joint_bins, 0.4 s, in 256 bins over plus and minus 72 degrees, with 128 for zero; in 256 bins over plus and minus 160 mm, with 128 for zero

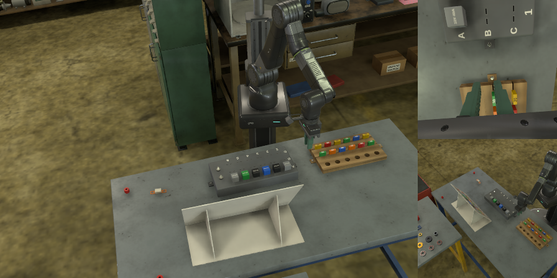R joints -27 35 89 -1 57 104, 516 160 120, 0 -1 -100, -97 -24 0, 20. Torso joints 501. Base. Camera 1976 -102 1406, -76 -8 -64, -2 100 -9

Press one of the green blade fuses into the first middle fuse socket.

115 134 130 128 121 142 46 128 128 128 128
